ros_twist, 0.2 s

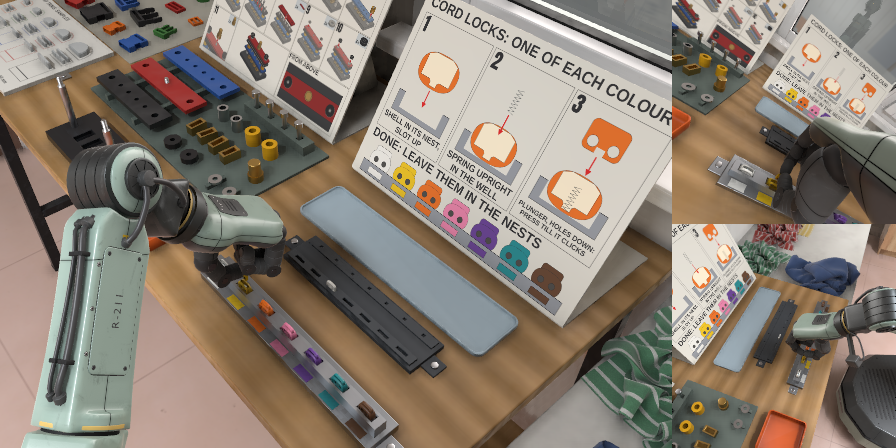R 611 141 55, 0 0 -100, 88 -47 0, 0, tips 22 48 129, 25 65 131, 9 54 76, -13 52 68. Base. Camera 162 -255 713, 62 36 -70, 49 -87 -1

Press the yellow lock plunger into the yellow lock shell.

twist: {linear: {x: 0.000, y: 0.005, z: -0.001}, angular: {x: 0.00, y: 0.00, z: 0.00}}
gripper: {position: 0.001}
thumb: {thumb_x: 0.000, thumb_y: 0.000, thumb_z: 0.000}
index: {index_x: 0.000, index_y: 0.000, index_z: 0.000}
middle: {middle_x: 0.000, middle_y: 0.000, middle_z: 0.000}
ring: {ring_x: 0.000, ring_y: 0.000, ring_z: 0.000}
cmd_vel: {linear: {x: 0.000, y: 0.000}, angular: {z: 0.00}}
